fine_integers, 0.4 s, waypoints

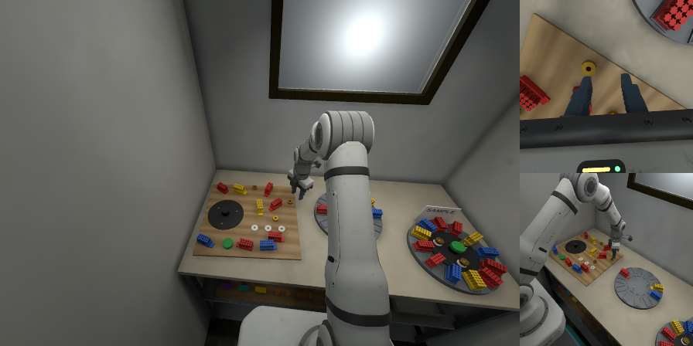R 646 49 103, 0 -1 -100, -75 -66 0, 37. Base. Camera 7 159 807, 73 7 -67, 10 -99 0
64601,4944,10283,28561,-12967,23,3657,0,0,0

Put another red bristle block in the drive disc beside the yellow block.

63763,14217,8495,28869,-12393,-34,3657,-4,0,0
